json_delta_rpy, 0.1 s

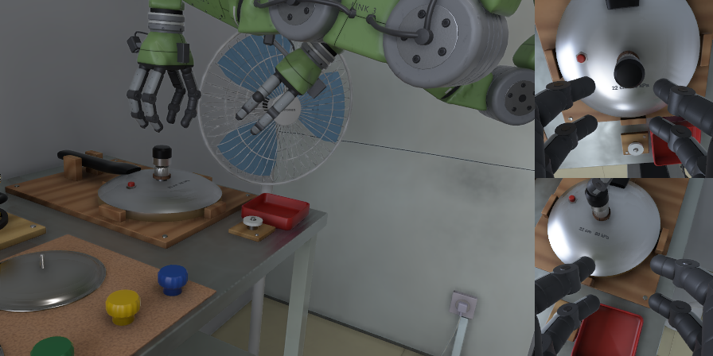R 463 -13 164, 60 22 -77, 35 -94 0, 44, tips 18 -30 147, 18 29 147, -18 29 147, -18 -30 146. L 585 85 154, 0 0 -100, -13 -99 0, 46, tips 18 31 147, 18 -31 147, -18 -31 147, -18 31 147. Base. Camera 38 738 321, 44 -85 -30, -88 -48 8

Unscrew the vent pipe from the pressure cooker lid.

{"left": {"position": {"x": -1.5, "y": 0.1, "z": -7.8}, "rotation": {"roll": 0.0, "pitch": 0.0, "yaw": -1.7}}}
